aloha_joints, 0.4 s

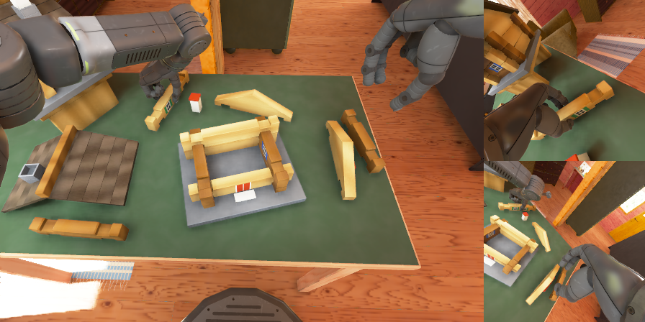R joints 148 59 -104 127 -84 74 -126, 419 -184 250, 0 0 -100, 96 27 0, 35, tips 15 22 124, 24 72 125, 6 72 125, -10 40 66, -22 39 60. L joints 108 16 -114 62 75 -93 121, 654 211 22, 0 0 -100, -25 -97 0, 20, tips 15 -29 125, 24 -63 126, 6 -64 126, -10 -40 66, -21 -39 59. Torso joints 171. Base. Camera 162 1 458, 55 2 -83, 2 -100 0
[1.878, 0.280, -1.984, 1.074, 1.304, -1.621, 2.104, 0.21, 0.015, -0.029, 0.125, 0.024, -0.063, 0.126, 0.006, -0.064, 0.126, -0.010, -0.040, 0.066, -0.021, -0.039, 0.059, 2.585, 1.033, -1.820, 2.215, -1.463, 1.298, -2.207, 0.37, 0.015, 0.022, 0.124, 0.024, 0.072, 0.125, 0.006, 0.072, 0.125, -0.010, 0.040, 0.066, -0.022, 0.039, 0.060, 0.171, 0.000, 0.000, 0.000]

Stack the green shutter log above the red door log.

[1.912, 0.281, -1.991, 1.083, 1.328, -1.634, 2.096, 0.03, 0.017, -0.053, 0.115, 0.022, -0.050, 0.121, 0.006, -0.052, 0.120, -0.010, -0.040, 0.060, -0.021, -0.041, 0.055, 2.588, 1.034, -1.819, 2.215, -1.461, 1.300, -2.207, 0.37, 0.015, 0.022, 0.124, 0.024, 0.072, 0.125, 0.006, 0.072, 0.125, -0.010, 0.041, 0.065, -0.021, 0.039, 0.060, 0.171, 0.000, 0.000, 0.000]
